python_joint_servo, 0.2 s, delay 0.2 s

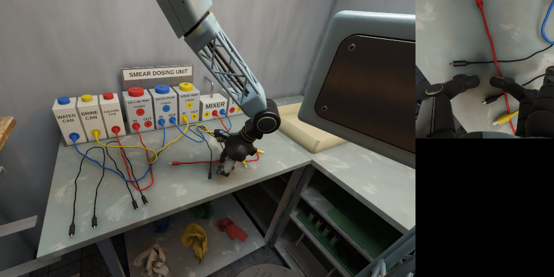R joints -19 87 -27 128 -30 -67 95, 483 -53 819, 39 17 -91, 61 -79 11, 19, tips 0 -22 158, 30 124 157, 0 20 160, -30 117 163. Torso joints 801. Camera 119 391 1332, 59 -58 -56, -67 -74 7
arm.servo_j([-0.339, 1.524, -0.480, 2.241, -0.516, -1.164, 1.653])
arm.gripper.move(0.019)
arm.move_thumb(0.000, -0.022, 0.158)
arm.move_index(0.030, 0.124, 0.157)
arm.move_middle(0.000, 0.020, 0.160)
arm.move_ring(-0.030, 0.117, 0.163)
torso.move(0.801)

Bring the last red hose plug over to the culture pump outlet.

arm.servo_j([-0.348, 1.510, -0.485, 2.254, -0.522, -1.171, 1.663])
arm.move_ring(-0.030, 0.121, 0.160)
torso.move(0.805)
